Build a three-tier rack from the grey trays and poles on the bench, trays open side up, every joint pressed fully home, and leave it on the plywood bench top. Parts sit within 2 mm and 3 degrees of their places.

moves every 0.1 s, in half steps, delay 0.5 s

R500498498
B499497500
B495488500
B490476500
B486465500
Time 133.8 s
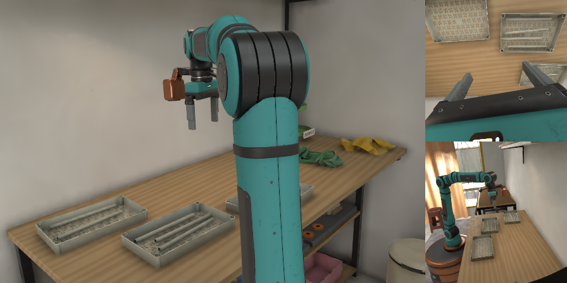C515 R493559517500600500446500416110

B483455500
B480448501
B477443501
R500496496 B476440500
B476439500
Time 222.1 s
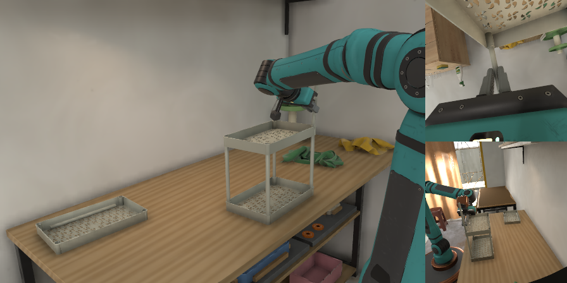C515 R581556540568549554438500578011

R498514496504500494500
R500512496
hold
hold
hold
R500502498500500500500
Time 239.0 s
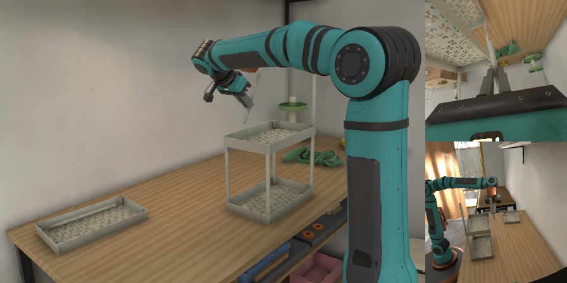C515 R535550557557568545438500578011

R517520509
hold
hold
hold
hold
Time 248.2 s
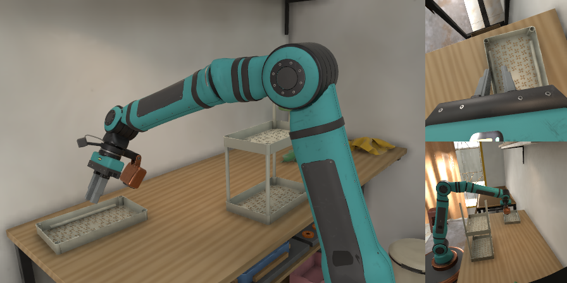C515 R413603483461585465433500575024

R502498500
R502498500
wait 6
R498514494504500496500
R495534488509500491500
R489564481515498481500
R488580477520498477500
R491582479517500481500
R497570488513500489500
R500552496
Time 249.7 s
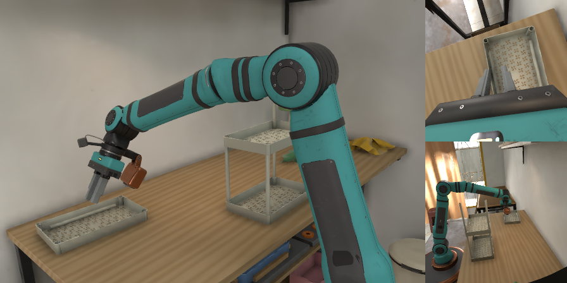C515 R412604483462586466434500575024

R500534498
R498516502
R496504506
R491502511
R489502513
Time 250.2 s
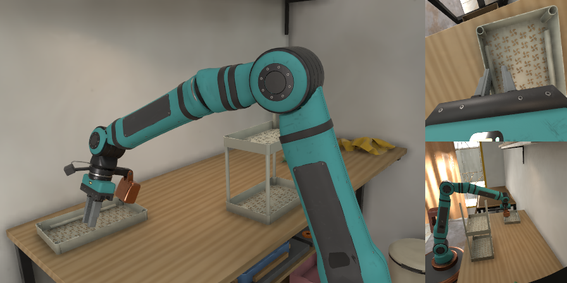C515 R410622480474594476433500574024

R491500511
R491500509
R496492506
R500486502
R511482489
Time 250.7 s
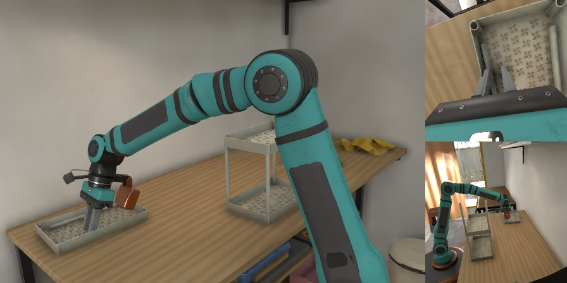C515 R409625481474594477433500574024

R520486479
R517492481
R509496491
hold
hold
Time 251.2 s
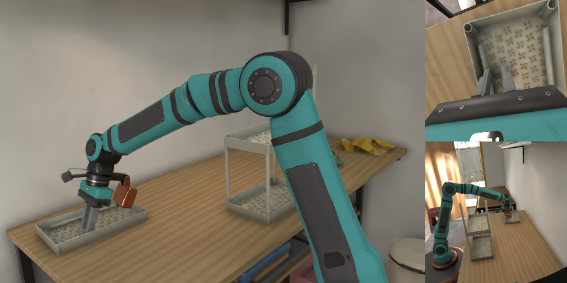C515 R408623483474594477433500574024

hold
hold
hold
R502500496500500500497
R504504494
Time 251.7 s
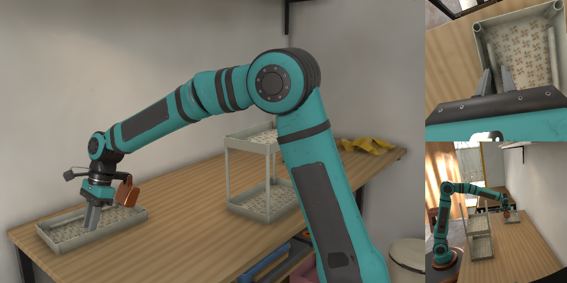C515 R410622480474594477433500574024

hold
R504502498
R502508500
R502516500
R498514504
R493506508
R493504508
R496506504
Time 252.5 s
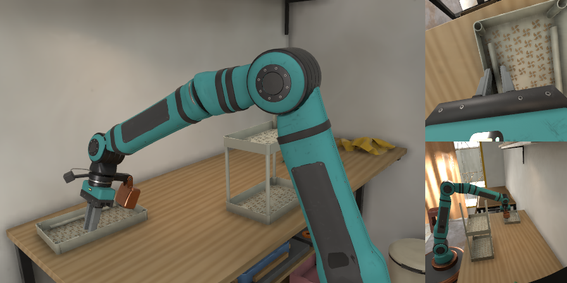C515 R410623479474594477433500574021

hold
R502500500500502500500
R502498500500502500479
hold
hold
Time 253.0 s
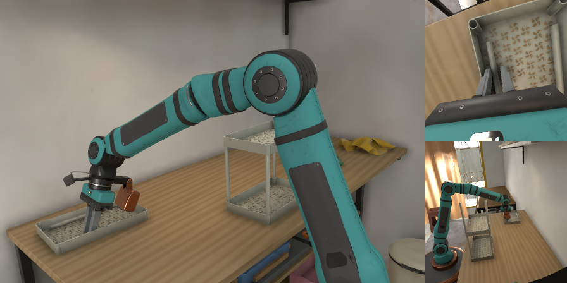C515 R409626480474594477433500574021

hold
hold
hold
R502480498
R502458498
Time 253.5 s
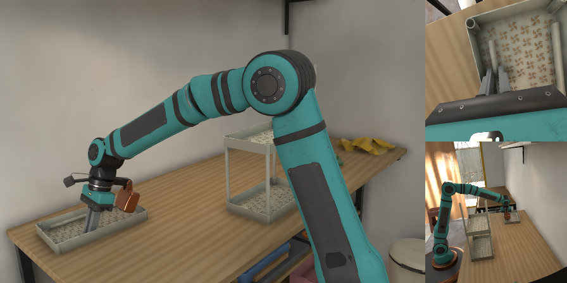C515 R409627481474594477434500575011

R508424499
R518406501502500496500
R550404506509500489500
R584416506516500479500
R608428508522500476500
R618434508524500472500
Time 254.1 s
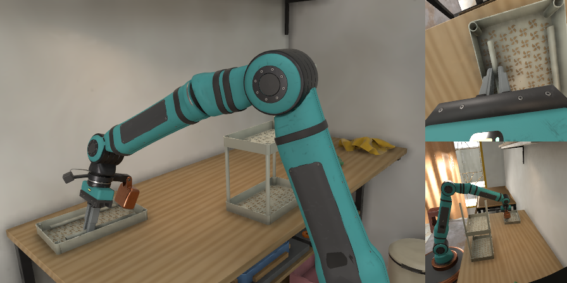C515 R409621481474594477434500575011

R620436511524502472500
R620436511522502470500
R620436511522502470500
R620436511524500470500
R620436511524500472500
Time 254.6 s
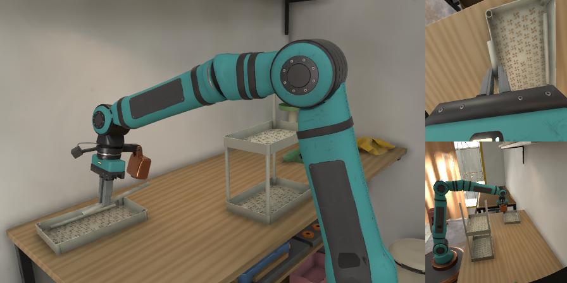C515 R428602482487599489434500575011

R620434511524500472500
R622432511524502470500
R620432511524502470500
R620432509524502470500
R620432509524502470500
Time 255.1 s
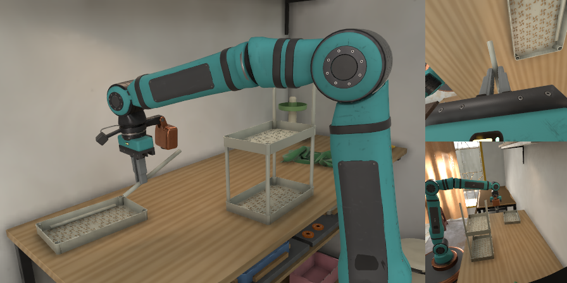C515 R455587485510599507435501576011

R620432509524502470500
R620432509524502472500
R620432509522502472500
R620430509522502470500
R620428509524502470500
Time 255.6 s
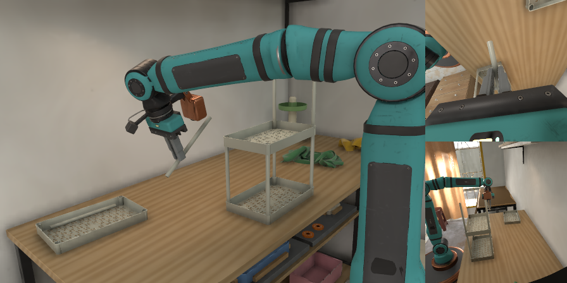C515 R479574487529593523436501577011

R618430508524500470500
R616432508524500472500
R610440510522502474500
R593466513518502479500
R571496515511500485500
